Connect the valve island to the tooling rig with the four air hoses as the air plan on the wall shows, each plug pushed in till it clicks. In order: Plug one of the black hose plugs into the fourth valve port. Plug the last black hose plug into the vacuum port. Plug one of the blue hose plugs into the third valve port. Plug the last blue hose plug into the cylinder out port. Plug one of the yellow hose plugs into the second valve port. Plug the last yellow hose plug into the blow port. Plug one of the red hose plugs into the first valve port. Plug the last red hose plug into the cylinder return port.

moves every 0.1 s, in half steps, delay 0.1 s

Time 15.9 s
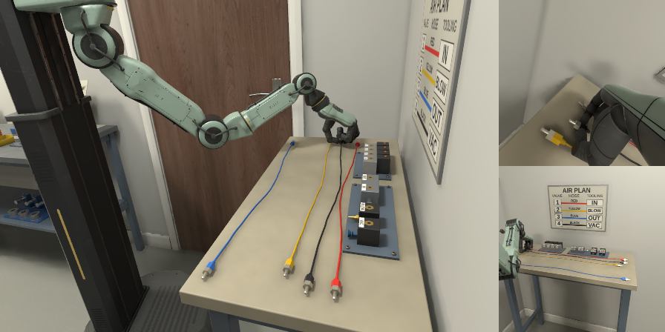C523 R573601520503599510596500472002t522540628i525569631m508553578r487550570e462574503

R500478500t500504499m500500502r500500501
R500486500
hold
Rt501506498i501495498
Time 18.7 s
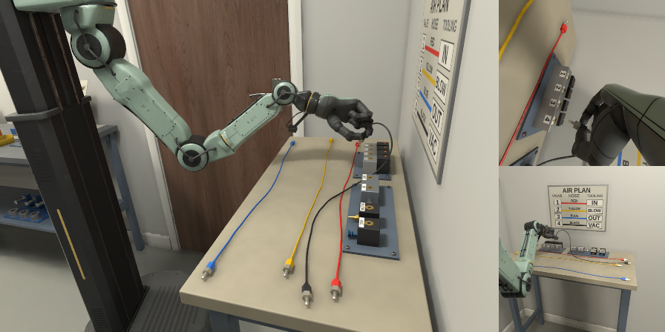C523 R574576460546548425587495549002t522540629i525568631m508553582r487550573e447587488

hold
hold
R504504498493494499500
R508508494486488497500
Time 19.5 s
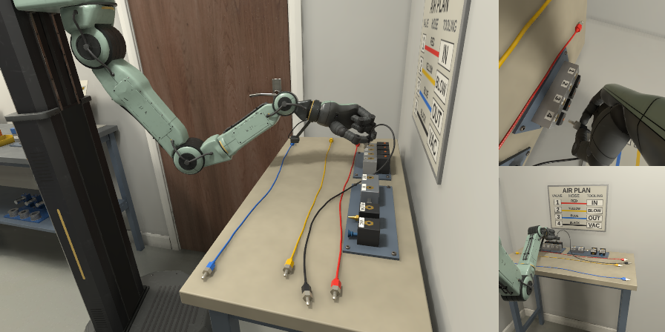C523 R578578458558533426579500562002t522540629i525568631m508553582r487550573e443589486

R508508494487486490500
R507506495491490493500
R503502497496496495500
R500500500
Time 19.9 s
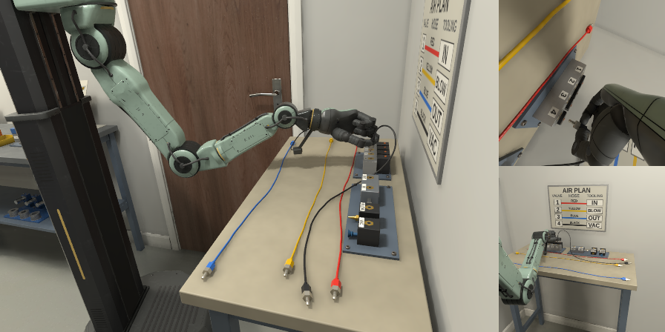C523 R580579457565524428574500567001t522540629i525568631m508553583r487550573e441591485

hold
hold
Rr500495498
hold
hold
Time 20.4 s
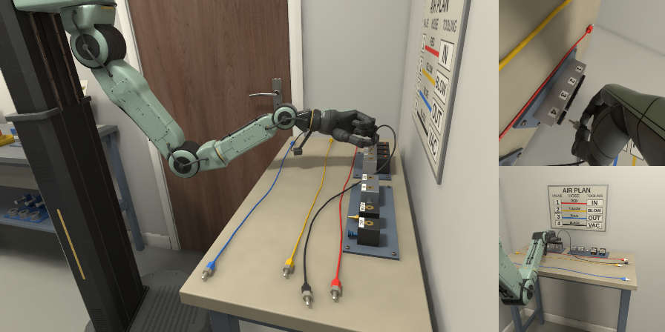C523 R580579457565524428574500567001t522540629i525568631m508553583r487546572e441591485

hold
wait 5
Rt501508497m500500505r500503507
Rt502516493i503486492m500500502r500504504
Rt503522489i504481488m500500497r500503501
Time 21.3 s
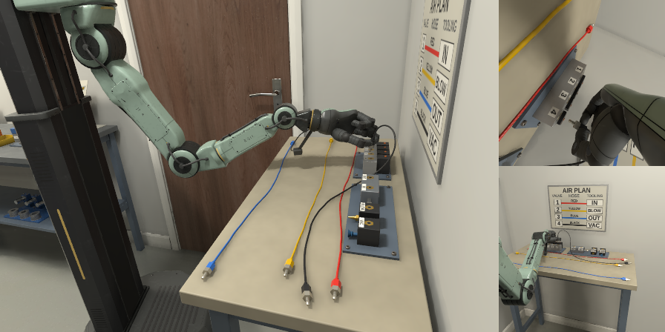C523 R580579457565524428574500567000t522541629i528568631m508553586r487548576e441591485

Rm500500496r500500497
Ri499481487m500500496r500500497
Rm500500496r500501497
Rr500501497
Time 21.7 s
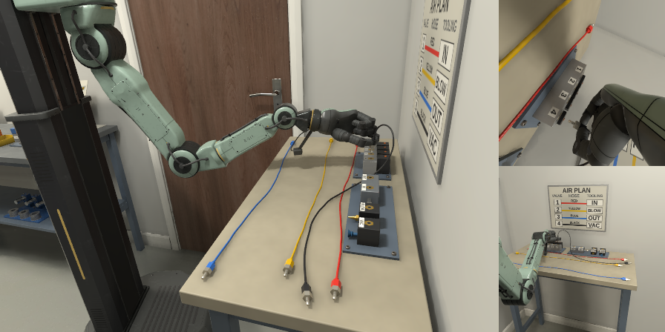C523 R580579457565524428574500567000t521542629i524568631m508553580r487549572e441591485

Rm500500497r500501497
hold
Rm500501498r500501498
hold
Rr500502499
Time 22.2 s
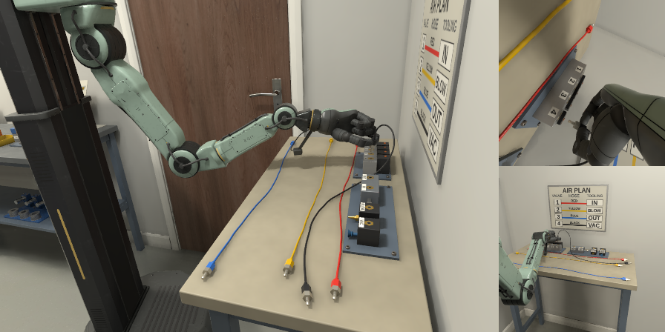C523 R580579457565524428574500567000t521542629i524568631m508554576r487550568e441591485

R500502500
R500510500
R503516501
R503516501
R500514500
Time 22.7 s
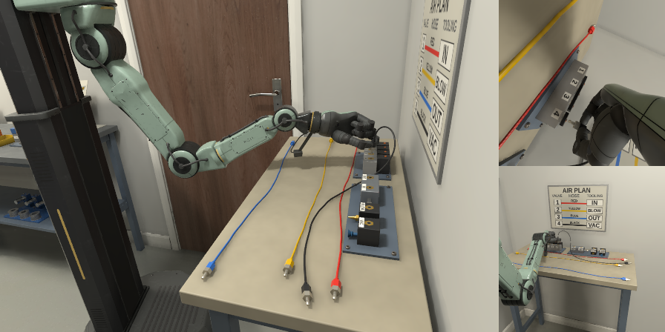C523 R580581457565524428574500567000t521542629i524568631m508554576r487552568e440591485

R500512500
R500508500
R500506500
R500506500
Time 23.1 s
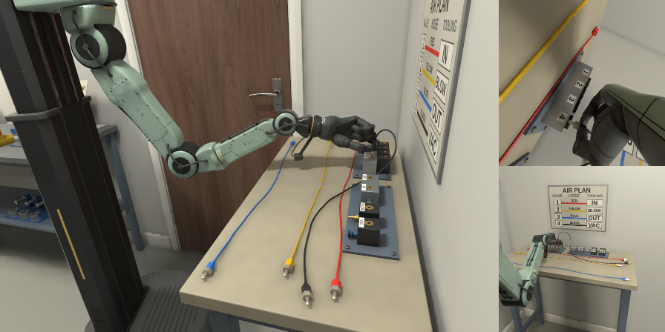C523 R580584457565524428574500567000t521542629i524568631m508554576r487552568e440591485

R498506501
R498508501
R500508500
R498508501
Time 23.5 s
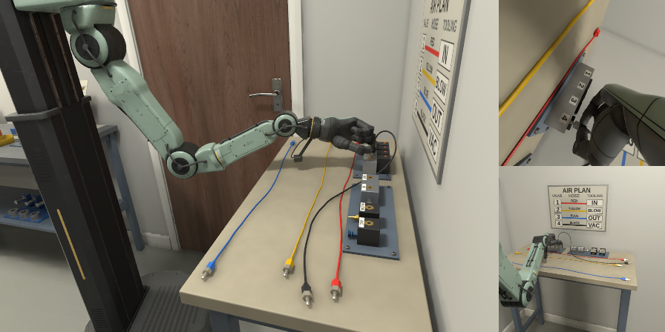C523 R580585458565524428574500567000t521542629i524568631m508554576r487552568e439592485

hold
hold
R499512503
R497516503503500501500
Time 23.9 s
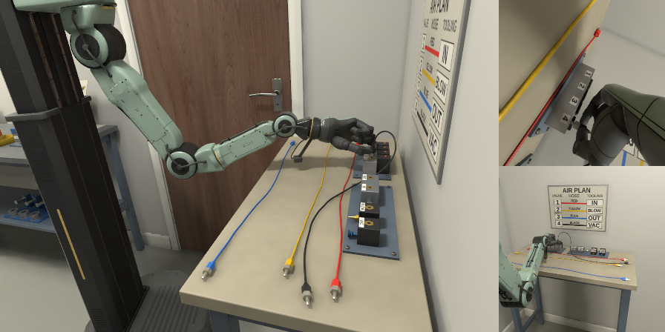C523 R580585458565524428574500567000t521542629i524568631m508554576r487552568e439592486

R496520502504500500500
R498522501
R498526501503500501500
R499528503
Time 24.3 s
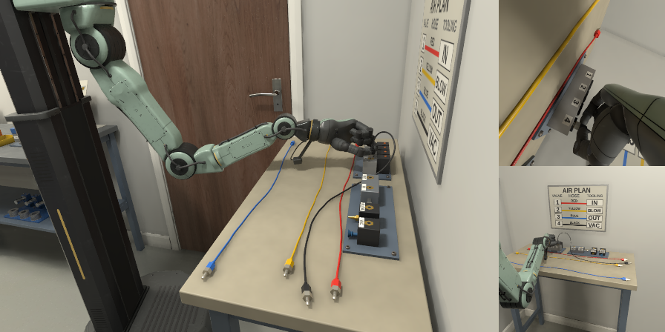C523 R579586458566524429574498567000t520542629i524568632m508554576r487552568e438592485

R501530502
R500530500
R500528500
hold
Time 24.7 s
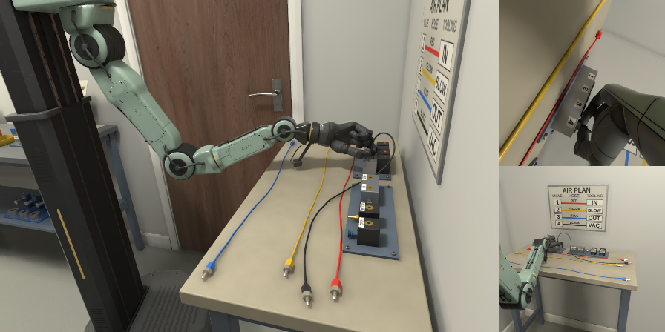C523 R579588458566524429574497567000t519543629i524568632m508554576r487552568e438592486

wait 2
R501518502500500504500
R501508502498500505500
R501500502497500503500
R500494500496500502500
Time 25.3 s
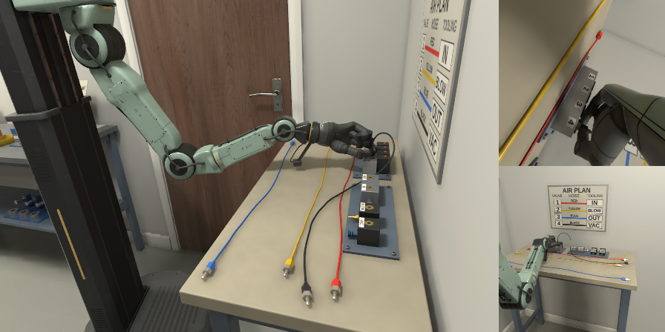C523 R579588458565525429574499567000t520542629i524568632m508554576r487552568e438592486

R500494500
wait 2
R501498502t502511495i502489494
R501500502t499500500i500499500
R500502500t500499500i500501500
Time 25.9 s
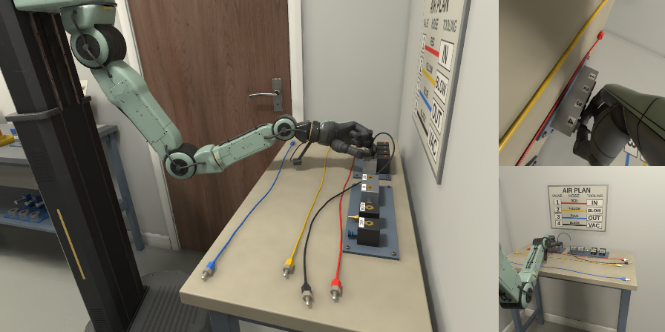C523 R579588458565524428574500567000t521542629i524568632m508554576r487552568e438592486

R500502500
Rt500499500i500501500
R498498501i500502500
R489494511501500502500t500495500i499506500m500500501r500500501
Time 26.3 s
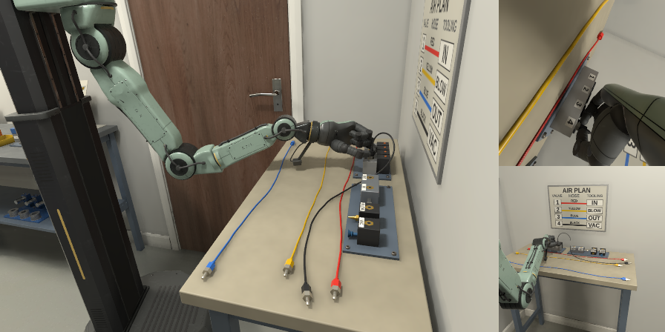C523 R579587458565524428574500567003t520540629i524570632m508554576r487552568e438592486

R478490525t501492500i499510499m500499506r500498505
R462480538506504504500t501492501m500500507r500497508
R449470543512508508500t501497500m500500507r500497508
R436458527519514514500m500500507r500499506
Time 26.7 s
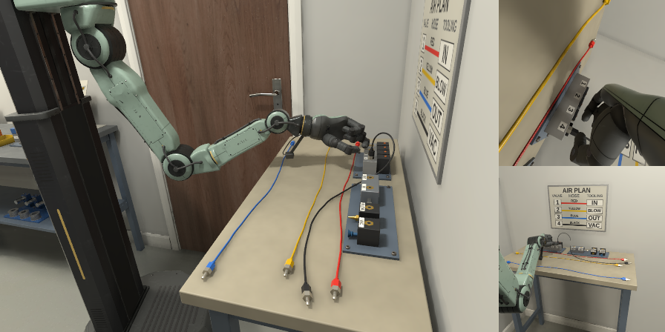C523 R571583466563530428576499565015t521532630i523579631m508553583r487549576e434594489

R424448500526520515500t501501499m500499506
R421456457528524510500r500500502
R424468419528528505500
R429478400529528503500r500500501
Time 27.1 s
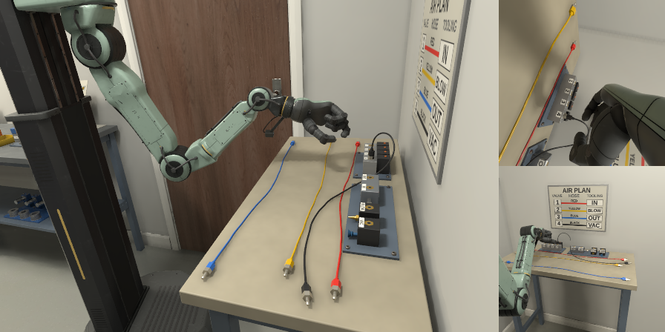C523 R553575458548549427585493552014t522533629i523580631m508552589r487548579e432595487

R433482394529526501500
R437486392528524499500
R440488389529522496500
R443492385529520496500
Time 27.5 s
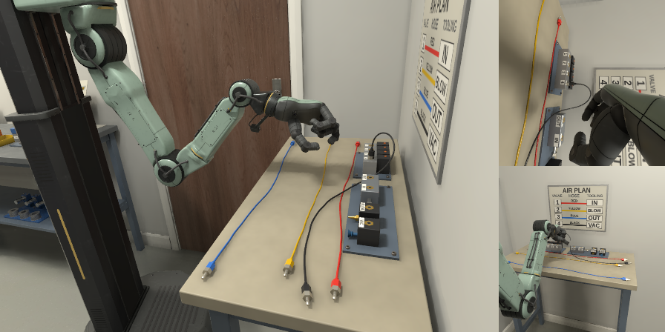C523 R539572435537564432593482533014t522533629i523580631m508552589r487549580e430595479

R446494384531520496500
R450498382534520499500
R453502383536520504500
R458504381536518504500
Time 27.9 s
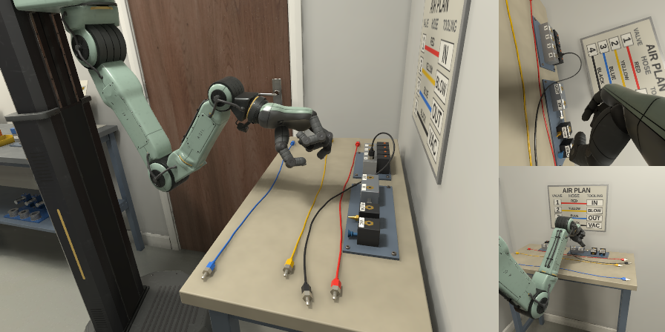C523 R527573409528580447596475514014t522533629i523580631m508552589r487549580e431592465

R461508377536518504500
R463512377538518503500
R466516378538518503500
R470520378538518501500
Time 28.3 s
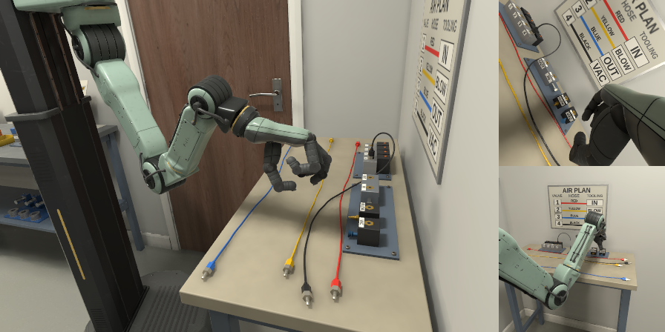C523 R519576383520593469597477494014t522533629i523580631m508552589r487549580e433584446

R473524379538520501500
R476528391533518501500
R480532402529516501500
R486538415526514504500
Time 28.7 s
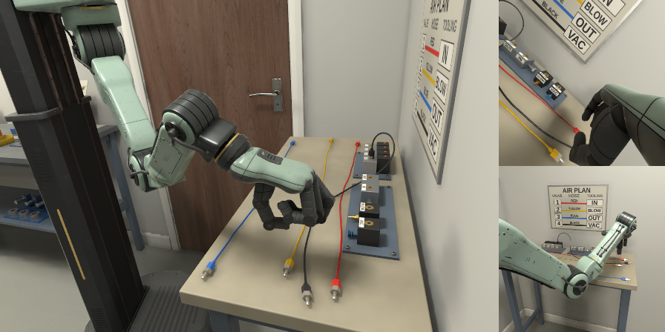C523 R513583359516598494595483475014t522533629i523580631m508552589r487549580e432572429

R492544430520512507500
R497546451514510507500
R502542473508506509500
R504528490
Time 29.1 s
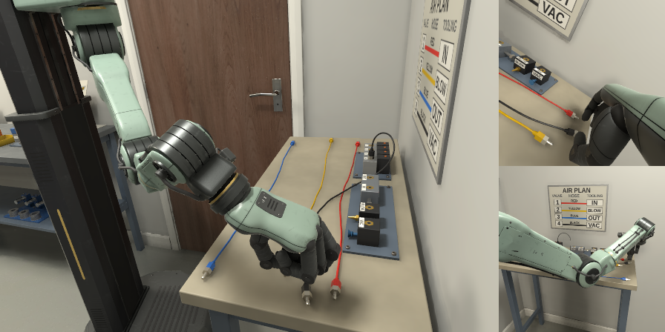C523 R511592348510599507594493467014t522533629i523580631m508552589r487549580e433563420

R506512498499500503500
R503502501
R501498502
Ri500499499
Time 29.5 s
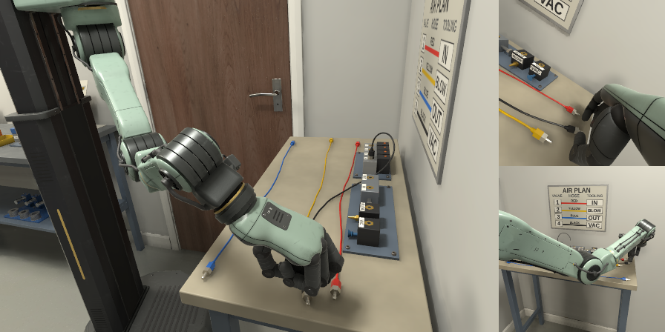C523 R512594347509599507594494467014t522533629i523580631m508552589r487549580e434562420

R503502503498494501500
R506508504499484503500t500503499i500496499m500500499r500500499
R510514504500474504500t500501500i500499500m500500501r500499500
R511518506500466506500t500502500i500499500m499500500r500500499
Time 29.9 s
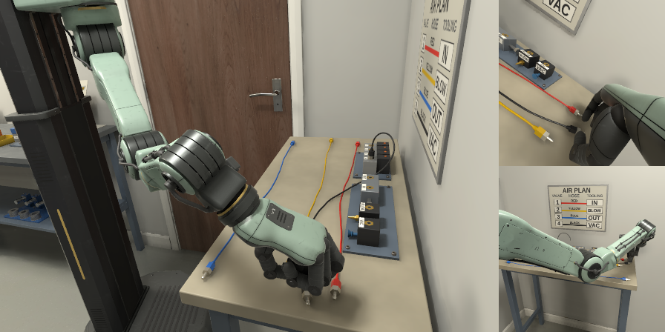C523 R513596348506600507597496478011t522535628i523577630m508552589r487548579e435559418

R509522507500470506500t501505499i501496499m500500497r500501497
R506526504502480506500t500499500i500499500m500500501r500500501
R499524503502490504500t500502499i500497499m500500499r500499500
R494520500t499498501i499502501m500500502r500500502
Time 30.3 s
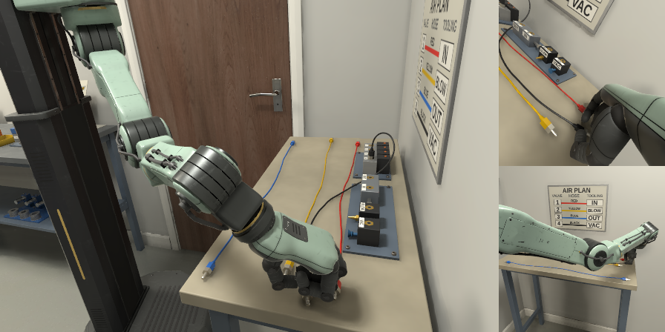C523 R514601349500600509600500495009t523536628i524575630m508552589r487548579e438551414

R492516501
R494512500
hold
hold
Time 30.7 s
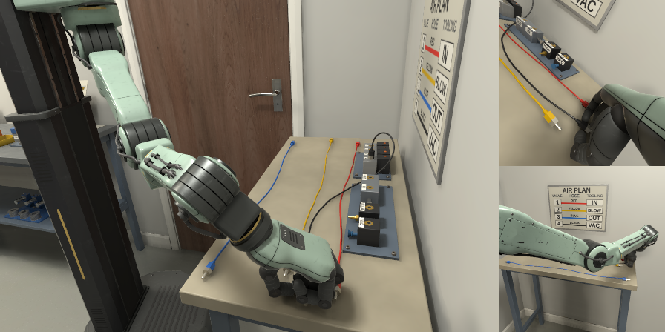C523 R513604349500600509600500495010t522535629i523577630m508552589r487549580e437552414

hold
hold
R500504500t500502500i500498500
R500506500t500505500i500495500
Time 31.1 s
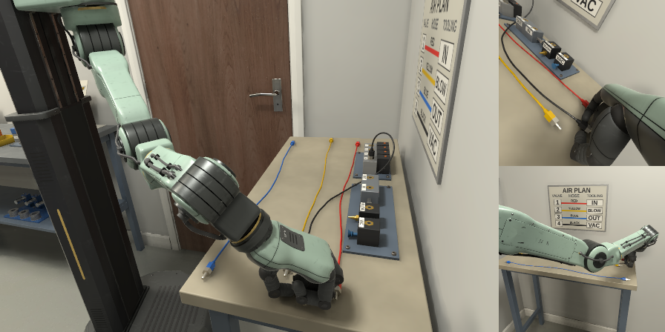C523 R513604349501600508600500495010t522536629i523577630m508552589r487549580e438552414

hold
Ri500496500
Ri500496500
Rt500498500i500499500
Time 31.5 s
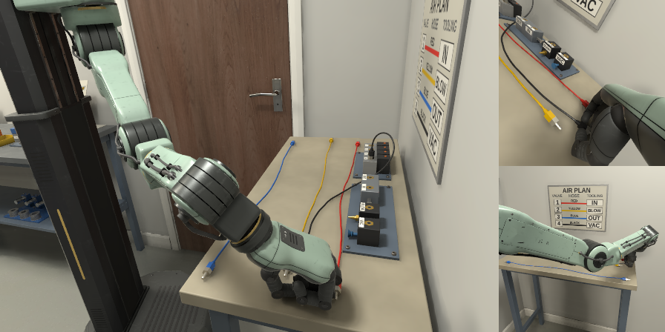C523 R513604349501600508600500495003t522540629i524572630m508552589r487549580e437552414

Rt500500499i500498499m500500497r500500497
R498506501t501503498i501496498m500500496r500500496
Rm500500496
Rt501505499i501495499m500500496r500500497
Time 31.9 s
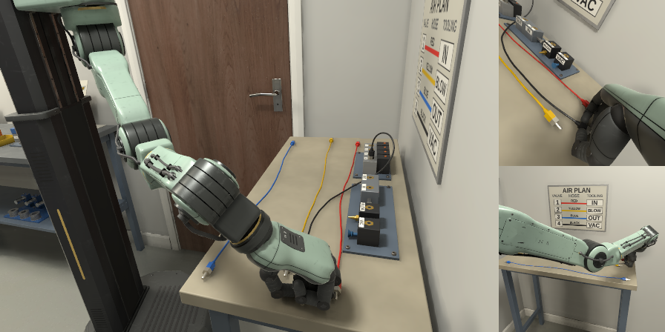C523 R513604349501600508600500495003t522540627i525570629m508552586r487549576e437552414

R500502500m500500496r500500497
R500498500m500500496r500500497
R498494501t501505498i501495498m500500496r500501497
R499488503t501506498m500500496r500501497
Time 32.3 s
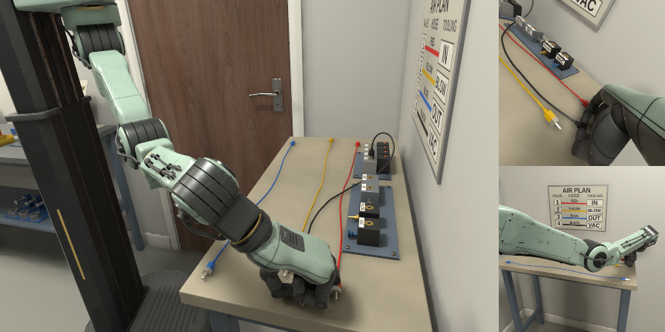C523 R513604349500600509600500495002t522540628i525570630m508552580r487549572e437553414

R501482502
R500478500i500495498m500501497r500501497
R500476500
R500480500
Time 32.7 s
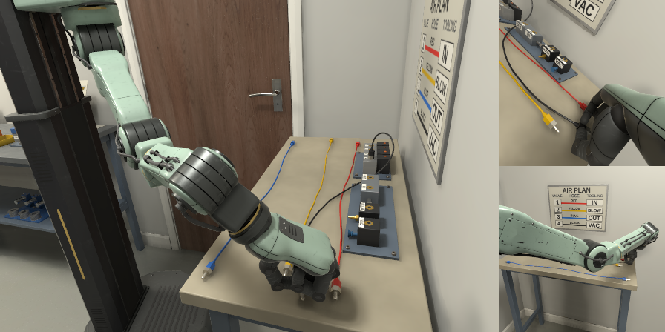C523 R512599349500600508600500494000t523541628i524569630m508553576r487551569e438552414

R500488500m500501499r500501499
hold
R500498500
hold
R501496502502500499500t500507497i501493497m500500501
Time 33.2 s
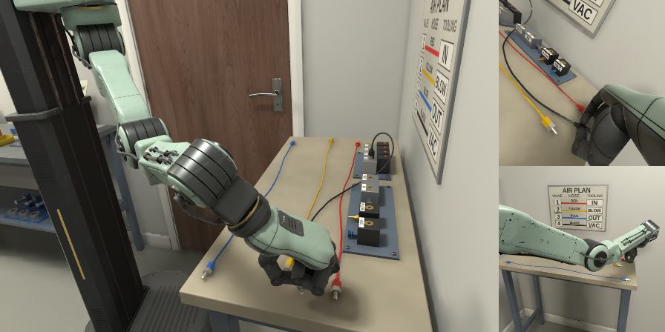C523 R512598349500600509600500495001t523541628i524569630m508554575r487551568e438552414

R503482503506508493500t501513494i502488494m500499502r500500501
R507466506509518490500t502519490i504483489
R510456509515524485500i504482489
R514450513519528479500t502520489i504481488m500501499r500500499
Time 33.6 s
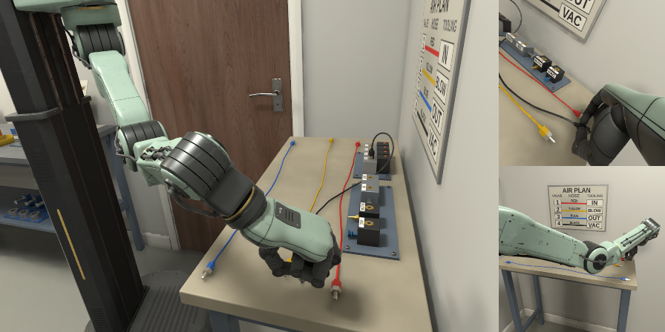C523 R514591351509598515598493483000t523542628i524569631m508553577r487552569e436555415

R516446513524534475500
R518448516528536473500
R518454516529536470500
R518460516531536470500
